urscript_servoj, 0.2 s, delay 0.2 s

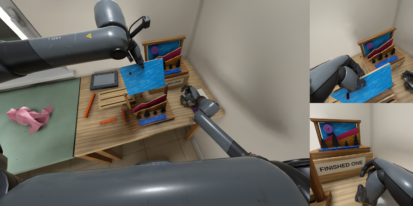R joints -11 37 -24 108 -1 -22 81, 548 -210 47, 39 57 -72, 91 -37 20, 11, tips 18 27 108, 26 65 109, 6 44 75, -13 41 66. L joints 77 61 -66 123 69 -76 101, 542 23 301, -16 -35 -92, -95 -21 24, 0, tips 16 -39 123, 24 -56 125, 6 -55 124, -14 -43 56. Torso joints 634. Base. Head -4 57. Camera 119 -5 635, 54 -4 -84, -8 -100 0
servoj([-0.1838, 0.6434, -0.4207, 1.8826, -0.0116, -0.3783, 1.4126]) # right
rq_move(226) # right
set_thumb([0.018, 0.027, 0.108]) # right
set_index([0.026, 0.065, 0.109]) # right
set_middle([0.006, 0.044, 0.075]) # right
set_ring([-0.013, 0.041, 0.066]) # right
servoj([1.3476, 1.0586, -1.1558, 2.1483, 1.2076, -1.3343, 1.7706]) # left
rq_move(254) # left
set_thumb([0.016, -0.039, 0.123]) # left
set_index([0.024, -0.056, 0.125]) # left
set_middle([0.006, -0.055, 0.124]) # left
set_ring([-0.014, -0.043, 0.056]) # left
set_torso([0.634])
set_base([0.000, 0.000, 0.0000])
set_head([-0.0756, 1.0035])

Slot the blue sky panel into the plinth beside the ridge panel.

servoj([-0.1842, 0.6437, -0.4204, 1.8828, -0.0113, -0.3771, 1.4126]) # right
set_thumb([0.017, 0.027, 0.108]) # right
set_index([0.025, 0.065, 0.109]) # right
set_middle([0.006, 0.044, 0.074]) # right
servoj([1.2179, 1.0189, -1.2424, 2.1210, 1.0428, -1.2292, 1.7824]) # left
rq_move(255) # left
set_thumb([0.020, -0.059, 0.115]) # left
set_index([0.023, -0.045, 0.120]) # left
set_middle([0.006, -0.046, 0.120]) # left
set_ring([-0.013, -0.043, 0.056]) # left
set_base([0.000, 0.000, -0.0002])
